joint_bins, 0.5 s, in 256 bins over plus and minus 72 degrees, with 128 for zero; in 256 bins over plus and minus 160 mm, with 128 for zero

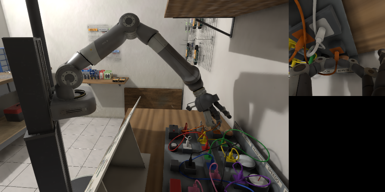R joints 0 49 -34 92 6 19 -64, 683 -385 930, 29 -49 -82, 86 52 -1, 5, tips 0 -16 157, 30 113 166, 0 12 160, -30 112 167. Torso joints 770. Base. Camera 87 -882 1336, 37 87 -34, 92 -39 0

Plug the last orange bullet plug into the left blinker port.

128 129 129 128 128 127 129 0 128 130 126 128 123 131 128 125 125 128 125 130 128 128 128 128
